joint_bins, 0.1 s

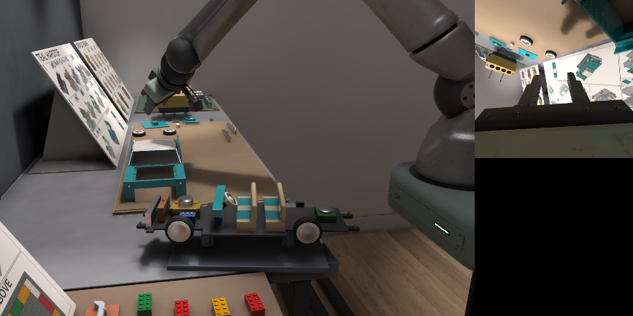R joints 26 38 -2 97 -89 31 -88, 594 -411 126, 30 -75 -60, 74 57 -35, 44. Torso joints 458. Base. Camera 581 687 323, -17 -94 -30, -98 17 0

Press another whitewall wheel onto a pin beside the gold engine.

135 138 129 109 138 125 125 102 128 128 128 128
